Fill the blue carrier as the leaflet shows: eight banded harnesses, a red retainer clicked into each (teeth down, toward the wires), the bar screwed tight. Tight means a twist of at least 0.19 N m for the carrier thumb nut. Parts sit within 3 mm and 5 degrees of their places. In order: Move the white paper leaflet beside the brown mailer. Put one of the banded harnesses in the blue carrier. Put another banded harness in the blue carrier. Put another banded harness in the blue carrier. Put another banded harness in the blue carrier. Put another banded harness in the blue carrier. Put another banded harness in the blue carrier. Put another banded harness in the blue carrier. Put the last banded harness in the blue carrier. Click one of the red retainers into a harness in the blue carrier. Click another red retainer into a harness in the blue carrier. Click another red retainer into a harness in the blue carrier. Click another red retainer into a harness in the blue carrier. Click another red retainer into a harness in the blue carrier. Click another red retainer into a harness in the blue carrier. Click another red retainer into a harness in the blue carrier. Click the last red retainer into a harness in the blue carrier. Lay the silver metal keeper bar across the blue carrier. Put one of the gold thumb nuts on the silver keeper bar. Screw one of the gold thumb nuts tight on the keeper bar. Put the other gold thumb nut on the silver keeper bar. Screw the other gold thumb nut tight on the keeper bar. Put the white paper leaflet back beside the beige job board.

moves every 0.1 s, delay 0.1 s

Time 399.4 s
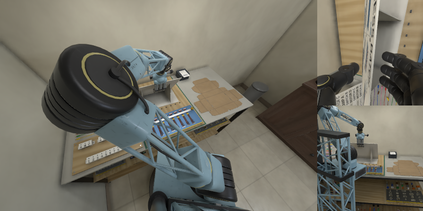C554 R494644405487593535532537413046t500464676i530533678m500533678r470533678e470535280 E507554

R503482494
R504474490
R505467487e507490478
R505463485e507490476
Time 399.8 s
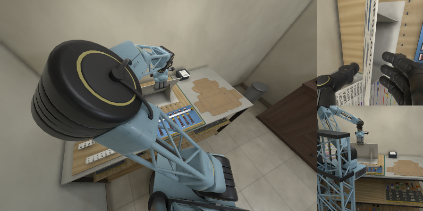C554 R496636402487593535532538413046t500464676i530533678m500533678r470533678e472532276 E507554

R505461486e508490476
R506464487e508491479
R505470489e501498483
R503478492e495503489
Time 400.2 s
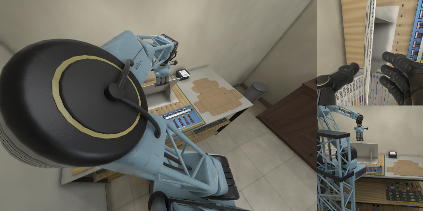C554 R498621397487593536532538413046t500464676i530533678m500533678r470533678e475528266 E507554

R501485495e495503493
R502492497e499500497
R501497499e500500499
hold
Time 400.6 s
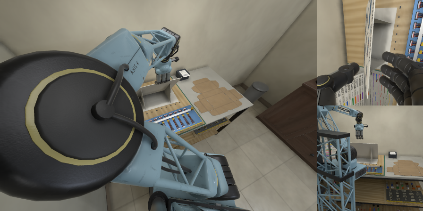C554 R498616395487593535532538413046t500464676i530533678m500533678r470533678e474528262 E507554

hold
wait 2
R501500500
hold
hold
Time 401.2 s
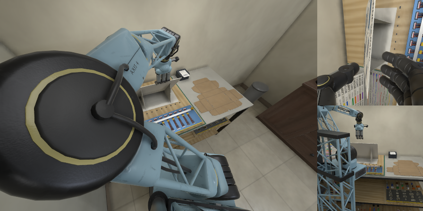C554 R498616395487593535532537413046t500464676i530533678m500533678r470533678e474528262 E507554

hold
hold
hold
hold
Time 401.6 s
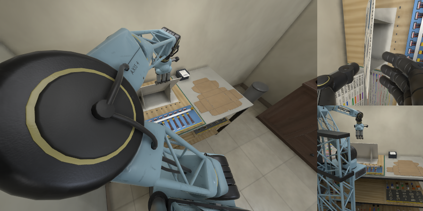C554 R498616395487593535532538413046t500464676i530533678m500533678r470533678e474528262 E507554

hold
hold
hold
